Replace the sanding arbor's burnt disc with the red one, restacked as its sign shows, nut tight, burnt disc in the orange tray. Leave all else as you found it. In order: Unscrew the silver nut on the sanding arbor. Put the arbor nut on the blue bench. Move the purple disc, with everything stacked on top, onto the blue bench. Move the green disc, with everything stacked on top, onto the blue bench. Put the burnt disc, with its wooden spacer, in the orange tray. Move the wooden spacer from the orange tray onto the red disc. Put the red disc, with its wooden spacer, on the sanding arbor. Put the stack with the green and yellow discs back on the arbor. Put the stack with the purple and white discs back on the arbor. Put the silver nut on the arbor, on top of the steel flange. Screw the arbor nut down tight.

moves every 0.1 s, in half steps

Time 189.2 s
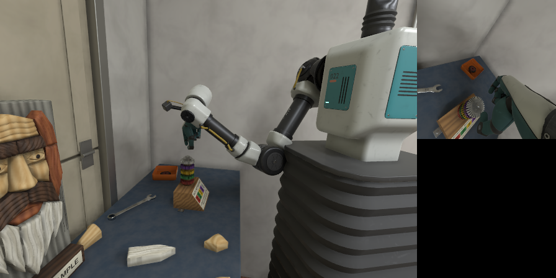C513 R482551439499600500474500596028t515517607i516578607m507544573r490541565l479539558e552551411

Rt501500499i500499500
R503494496502500499500t501500500
Rm499500501r500500501
hold
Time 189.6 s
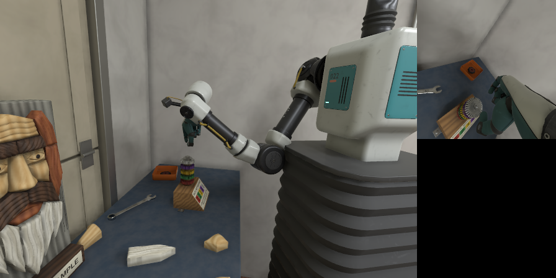C513 R482549439500600501474499596028t516517607i516577607m506544574r490541566l479539559e551550410

R502496499
hold
hold
hold
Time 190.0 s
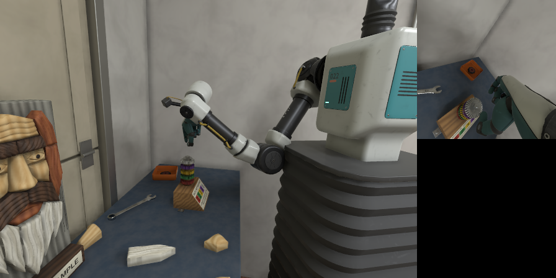C513 R482549439500600500473499596028t516517607i516577607m506544574r490541566l479539559e550550410

hold
hold
hold
hold
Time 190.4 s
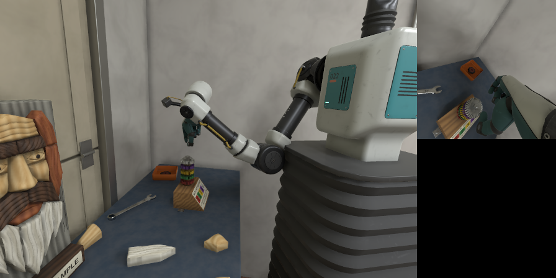C513 R482549439500600500474499596028t516517607i516577607m506544574r490541566l479539559e550550410

done
